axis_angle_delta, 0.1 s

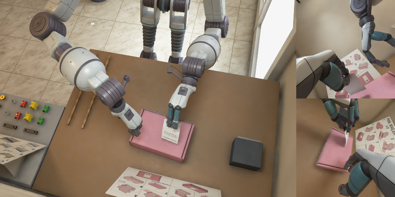R 691 30 957, -5 -37 -93, 39 85 -36, 55, tips 22 20 153, 30 96 155, 6 96 154. L 659 228 994, 67 -4 -74, -74 4 -67, 0, tips 22 -48 152, 32 -62 154, 6 -64 154. Base. Camera 1055 334 2087, -40 -19 -90, -28 96 -8

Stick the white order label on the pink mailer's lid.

right position: -0.1 0.0 0.0; gripper: 5.5; thumb: 0.0 0.0 0.0; index: 0.0 0.0 0.0; middle: 0.0 0.0 0.0
left position: 0.7 -3.6 -0.3; rotation: -0.57 -0.20 -0.79 0.3; thumb: 0.2 -1.8 -0.7; index: -0.3 1.5 -0.7; middle: 0.1 0.8 -0.4
base: 0.0 0.0 0.0
